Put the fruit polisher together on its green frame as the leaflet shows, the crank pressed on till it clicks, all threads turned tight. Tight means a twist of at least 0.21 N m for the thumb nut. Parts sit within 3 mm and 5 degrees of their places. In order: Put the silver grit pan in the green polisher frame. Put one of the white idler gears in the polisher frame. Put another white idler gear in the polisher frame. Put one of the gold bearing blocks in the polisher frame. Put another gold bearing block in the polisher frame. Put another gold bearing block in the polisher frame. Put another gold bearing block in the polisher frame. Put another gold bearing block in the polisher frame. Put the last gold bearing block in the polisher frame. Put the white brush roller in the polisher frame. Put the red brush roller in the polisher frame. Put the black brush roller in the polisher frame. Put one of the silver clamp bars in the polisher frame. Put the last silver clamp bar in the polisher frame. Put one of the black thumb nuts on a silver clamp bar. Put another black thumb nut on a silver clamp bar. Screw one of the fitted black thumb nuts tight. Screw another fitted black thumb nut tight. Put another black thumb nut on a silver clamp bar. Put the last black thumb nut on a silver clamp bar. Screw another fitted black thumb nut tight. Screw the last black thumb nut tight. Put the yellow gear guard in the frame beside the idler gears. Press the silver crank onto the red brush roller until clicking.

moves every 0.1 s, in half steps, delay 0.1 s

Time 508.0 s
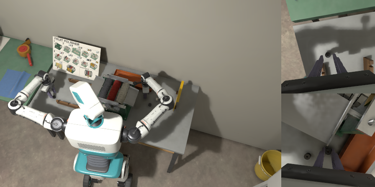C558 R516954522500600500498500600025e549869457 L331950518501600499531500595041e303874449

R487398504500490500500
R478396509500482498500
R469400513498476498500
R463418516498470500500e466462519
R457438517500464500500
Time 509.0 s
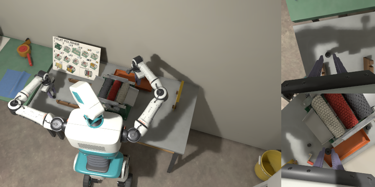C558 R498918529501600500450500586025e535855465 L331950518501600499531500595041e303874449

R467502515500472500500
R476512510502480500500
R483520507502486500500
R491516503500492500500
hold
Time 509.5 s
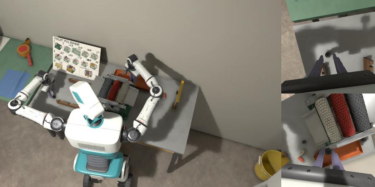C558 R491920532501600500433500574025e530857468 L331950518501600500531500595041e303874449

R500500500
hold
R500500500
R500508500500498502500
R500514500
R500514500
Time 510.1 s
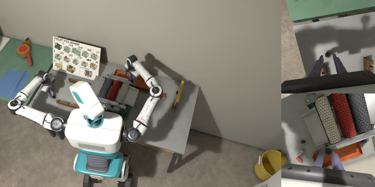C558 R491922532500600500432500573025e530858468 L330950518501600500531500595041e303874449

R500510500
R500508500
R500508500
R500508500
R500506500
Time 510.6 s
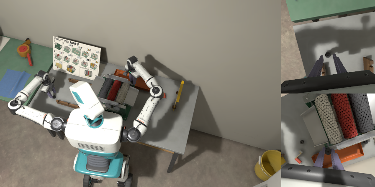C558 R491924532500600500432500573025e531859468 L331950518501600500531500595041e303874449

hold
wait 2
R502502502500506500500
R502502502500546500500
R502502502500588500500e496488497
R502502502500606500500
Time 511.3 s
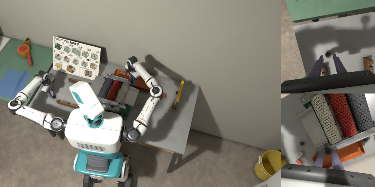C558 R491924532500600500443500582025e531859468 L330950518501600500531500595041e303874449

R502502502500610500500
R502502500500610500500
R502502500500610500500 L500500500
R502502500500610500500
R502502500500610500500e494484497
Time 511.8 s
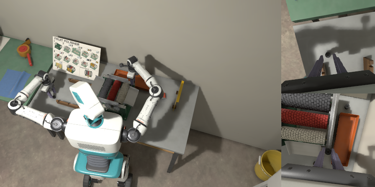C558 R491924532500600500550500587025e530856468 L330950518501600500531500595041e303874449

R502502500500608500500
R502502500500608500500
R500502498500610500500
R500502498500610500500
R500502498500610500500e492482497
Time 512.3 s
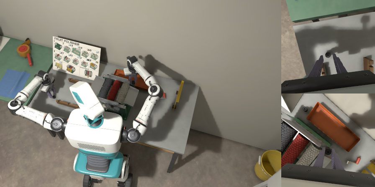C558 R491924532500600500600500501025e528852467 L330950518501600500531500595041e303874449

R500502498500610500500
R500502498500608500500
R498502500500608500500
R498502500500610500500
R498502500500610500500
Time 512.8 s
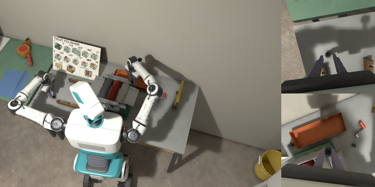C558 R491924532500600500561500421025e527849467 L330950518501600500531500595041e303874449

R498502500500608500500e487478496
R498502500500608500500
R498502500500610500500
R498502502500602500500
R498502502500564500500
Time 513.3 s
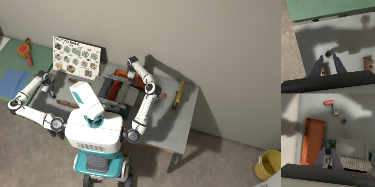C558 R491925532500600500454500411025e523843465 L331950518501600500531500595041e303874449

hold
hold
hold
R500500500500500500500
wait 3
R500500502500500500511
hold
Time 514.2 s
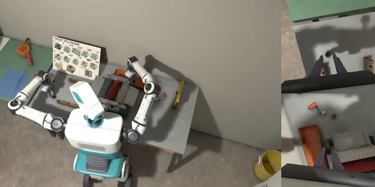C558 R491925532500600500438500422025e523843465 L330950518501600500531500595041e303874449

hold
R500500500
R500500500500484500500
R500500500500444500500
R500502500500412500500
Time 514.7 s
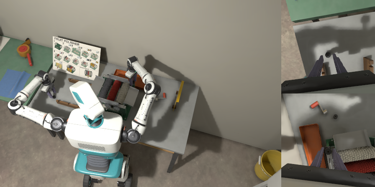C558 R491924532500600500446500416036e523843465 L330950518501600500531500595041e303874449

R500502500500402500500
R500500500500400500500
R500500500500400500500
R500500502502400500500
R500500500500400500500
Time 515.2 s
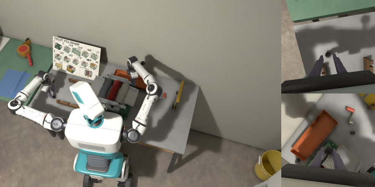C558 R491925532500600500536500407036e526847466 L330950518501600500531500595041e303874449

R500500500500398500500
R500500500500400500500e506508501
R500500500500400500500
R500500500500400500500
R500502500500400500500
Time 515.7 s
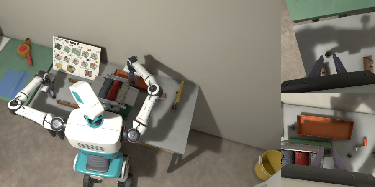C558 R491925532500600500599500484036e528852467 L330950518501600500531500595041e303874449

R500500500500400500500
R500500500500400500500
R500500500500400500500
R500500500500400500500e502506500
R500500500500400502500
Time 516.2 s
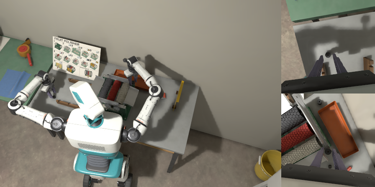C558 R491925532500600500576500564036e530855468 L330950518501600500531500595041e303874449

R500500500500414500500
R500500500500454500500
hold
R500500500
R500500500500500500500
hold
R500500500
R500488500 L500508500
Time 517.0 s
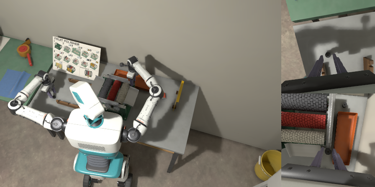C558 R491925532500600500537500593036e530856468 L330950518501600500531500595041e303874449

R500462500 L500528498502502500500
R505444495500498500500 L500542498502504502500
R517456483500490500500 L498540500
R533480471500480500500 L500528502500502500460
R550510457500472500500 L502514500
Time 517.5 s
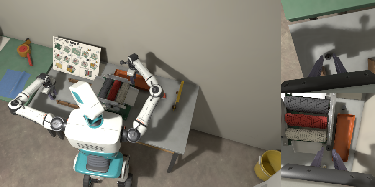C558 R493915530500600500532500595036e534852464 L330958518500600500533500594041e303875450

R557532451500468500503 L502504500
R560546445498466500500e567518450 L500502498
R562554443498464500500e563520448
R562558441498462500500
R562562443498464500500
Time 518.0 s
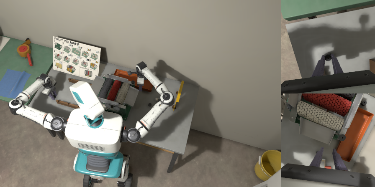C558 R508924517500600501504499600039e549856453 L331959518500600500533500594027e303875450

R557566447498466500500
R553566452500470500500
R543562460500476500500
R531556471498482500500
R517548483498488500500
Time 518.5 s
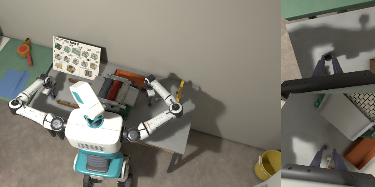C558 R524943503500600501472499596039e563867438 L331959518500600500533500594027e303875450

R510536491500494500500
hold
R500504500
hold
hold
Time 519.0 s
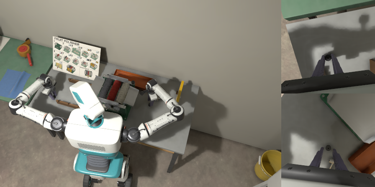C558 R525949501500600500468500595039e563869437 L331959518500600500533500594027e303875450

L500468500
L502434500
L514416498
L529416495
L554426493
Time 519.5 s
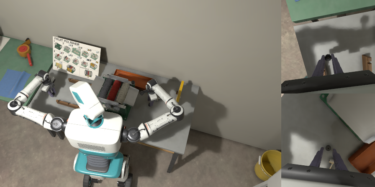C558 R525949501500600500468500595039e563869437 L334943517500600501533499594027e303874448

L579436489
L592446485500498500500
L596452483
L596456481
L599456480
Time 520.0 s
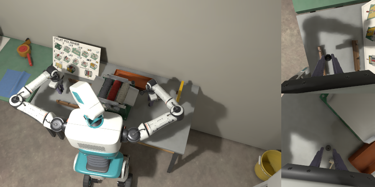C558 R525949501500600500468500595039e563869437 L355929514499600501532499595027e306868455

L599458480498498498500
L599462478e541456545
L599464476e547452544
L600466474
L600470474500498500500
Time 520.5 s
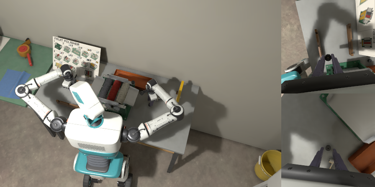C558 R525949501500600500468500595039e563869437 L385917507500600500531500595027e320855470

L600474474
L600482472
L598492472e567464533
L585508474
L568522479500498498500
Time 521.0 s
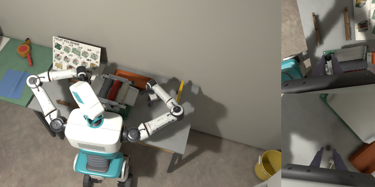C558 R525949501500600500468500595039e563869437 L409913500499600501530500595027e335846480

L541536486
L519538493
L507524497
hold
hold
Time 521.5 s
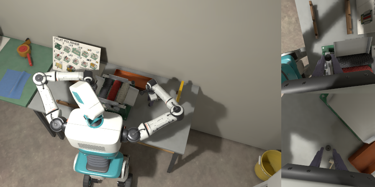C558 R525949501500600500468500595039e563869437 L417921497500600501530500596027e344846484

hold
L500506500498500500500
L500512498
L500514498
L500510500
L500508500
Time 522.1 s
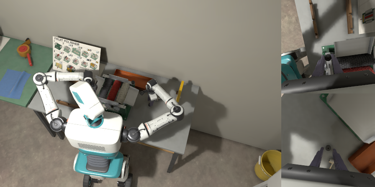C558 R525949501500600500468500595039e563869437 L417923497500600500529500596027e344847485

L500508500
L500508500
L500506500
hold
hold
R497468504
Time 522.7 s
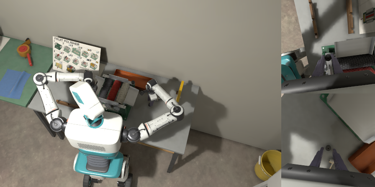C558 R525949501500600500468500595039e563869437 L417924497500600500530500596027e344848485

R493434507e493472503 L500504500500508500500
R483414515e486462514 L500504500500546500500
R473412526e477462527 L500504502500584500500
R459418538 L500504502500602500500
R447428548 L500504502500606500500
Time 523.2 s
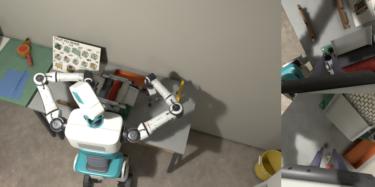C558 R521930505500600500469499595039e559860442 L417924497500600500566500575027e343851486

R438440557 L500504502500608498500
R433452564500500498497 L500504502500608498500e497514504
R428462565 L500504502500608500500
R429470563500500500500 L500504502500606500500
R435480560 L500504502498606500500
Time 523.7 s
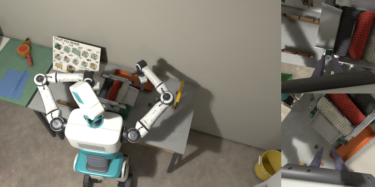C558 R503916521500600500468501595039e540854460 L417924497500600500599500484027e343855488

R447490552 L500504502498608500500
R461506538 L500504502500608500500
R473518526 L500504500500606498500e498512502
R488514514 L500504500498606498500
L502504500500608500500
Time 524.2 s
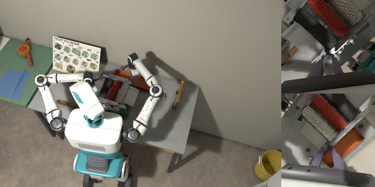C558 R491916532500600499468501595036e529855468 L417924497500600500540500409027e342860489

L502504500500608500500
L502504500498606500500
L500504500498606500500e499516504
L500504500498608500500
L500504500498608500500
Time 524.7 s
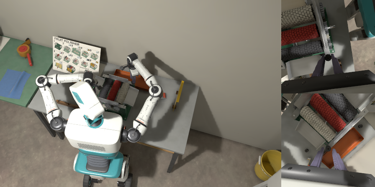C558 R491916532500600500468500595036e529855468 L417924497500600500453500412027e343863490

L500504500498606500500e500512502
L500504500498606500500
L500504500498608500500
L500504500498608500500
L500504500500606500500e502508502
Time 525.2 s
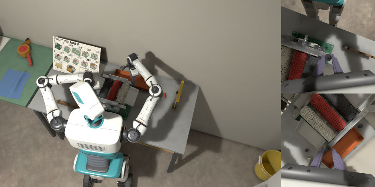C558 R491916532500600500468500595036e529855468 L417924497500600500400500502027e343868491

L500504500500606500500
L500504500500608500500
L500504500500608500500
L500504500500600500500
L500502500500562500500
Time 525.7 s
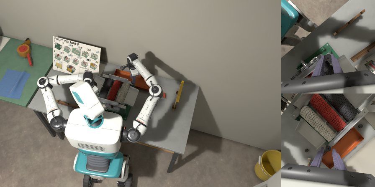C558 R491916532500600500468500595036e529854468 L417924497500600500439500580027e343870492

L500502500500522500500
hold
hold
L500504500500500500510
L500504500500500500507
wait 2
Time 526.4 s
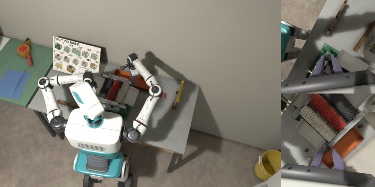C558 R491916532500600500468500595036e529854468 L417924497500600500463500593027e343871492

hold
hold
R500512500 L500498500500476500500
R500530502 L500498500500436500500e498488498
R500542502 L500500502500406500500
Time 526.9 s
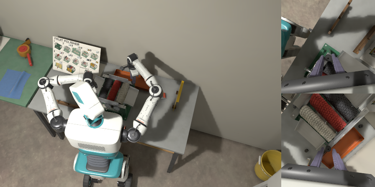C558 R491918532500600500468500595036e530855468 L417925497500600500451500587034e343871492

R500538500 L500500500500398500500
R500526498500480500497e502506500 L500500500500396500500e498486500
R500510500500442500500 L500500500500396500500
R500500502500416500500 L500500500500396500500
R500500500500410500500 L500500500498396500500
